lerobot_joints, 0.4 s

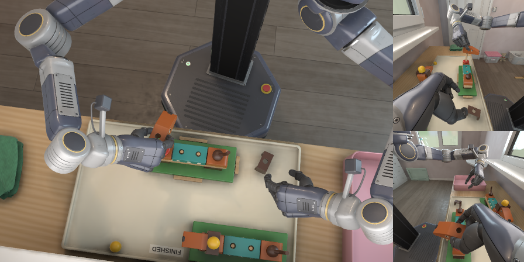R joints 27 82 -74 65 125 -96 -31, 443 -55 214, -57 3 -82, 6 100 -1, 19, tips 15 23 124, 16 68 125, 7 45 62, -10 43 56, -22 42 51. L joints 62 81 -79 74 128 -93 -33, 435 241 191, -51 -30 -80, -50 87 0, 25, tips 15 -19 124, 15 -75 126, 6 -43 74, -10 -40 66, -21 -39 60. Torso joints 460. Base. Camera 645 103 1053, -27 -9 -96, -33 94 0
{"right_j1.pos": 26.9, "right_j2.pos": 82.2, "right_j3.pos": -73.6, "right_j4.pos": 64.8, "right_j5.pos": 124.8, "right_j6.pos": -96.4, "right_j7.pos": -31.2, "right_grip.pos": 19, "right_thumb_x.pos": 15.2, "right_thumb_y.pos": 22.6, "right_thumb_z.pos": 124.3, "right_index_x.pos": 16.2, "right_index_y.pos": 67.6, "right_index_z.pos": 125.5, "right_middle_x.pos": 6.5, "right_middle_y.pos": 44.7, "right_middle_z.pos": 62.3, "right_ring_x.pos": -9.9, "right_ring_y.pos": 43.0, "right_ring_z.pos": 55.8, "right_little_x.pos": -21.9, "right_little_y.pos": 41.9, "right_little_z.pos": 50.6, "left_j1.pos": 61.6, "left_j2.pos": 80.5, "left_j3.pos": -79.4, "left_j4.pos": 73.5, "left_j5.pos": 128.1, "left_j6.pos": -93.0, "left_j7.pos": -32.6, "left_grip.pos": 26, "left_thumb_x.pos": 14.8, "left_thumb_y.pos": -18.9, "left_thumb_z.pos": 124.2, "left_index_x.pos": 15.1, "left_index_y.pos": -74.6, "left_index_z.pos": 125.6, "left_middle_x.pos": 5.8, "left_middle_y.pos": -43.1, "left_middle_z.pos": 73.8, "left_ring_x.pos": -9.8, "left_ring_y.pos": -40.2, "left_ring_z.pos": 66.0, "left_little_x.pos": -21.2, "left_little_y.pos": -38.8, "left_little_z.pos": 59.8, "t1.pos": 459.8, "forward.pos": 0.0, "left.pos": 0.0, "turn_left.pos": 0.0}

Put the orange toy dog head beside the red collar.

{"right_j1.pos": 26.3, "right_j2.pos": 81.3, "right_j3.pos": -73.7, "right_j4.pos": 63.4, "right_j5.pos": 125.0, "right_j6.pos": -96.5, "right_j7.pos": -31.4, "right_grip.pos": 3, "right_thumb_x.pos": 17.3, "right_thumb_y.pos": 45.0, "right_thumb_z.pos": 118.5, "right_index_x.pos": 18.7, "right_index_y.pos": 45.8, "right_index_z.pos": 118.6, "right_middle_x.pos": 6.6, "right_middle_y.pos": 44.7, "right_middle_z.pos": 62.2, "right_ring_x.pos": -10.0, "right_ring_y.pos": 43.3, "right_ring_z.pos": 55.8, "right_little_x.pos": -21.6, "right_little_y.pos": 41.9, "right_little_z.pos": 50.5, "left_j1.pos": 61.6, "left_j2.pos": 80.5, "left_j3.pos": -79.4, "left_j4.pos": 73.6, "left_j5.pos": 128.1, "left_j6.pos": -93.0, "left_j7.pos": -32.6, "left_grip.pos": 26, "left_thumb_x.pos": 14.8, "left_thumb_y.pos": -19.0, "left_thumb_z.pos": 124.2, "left_index_x.pos": 15.0, "left_index_y.pos": -74.2, "left_index_z.pos": 125.6, "left_middle_x.pos": 5.8, "left_middle_y.pos": -43.2, "left_middle_z.pos": 74.1, "left_ring_x.pos": -9.9, "left_ring_y.pos": -40.2, "left_ring_z.pos": 65.7, "left_little_x.pos": -20.9, "left_little_y.pos": -38.7, "left_little_z.pos": 59.8, "t1.pos": 459.9, "forward.pos": 0.0, "left.pos": 0.0, "turn_left.pos": 0.0}
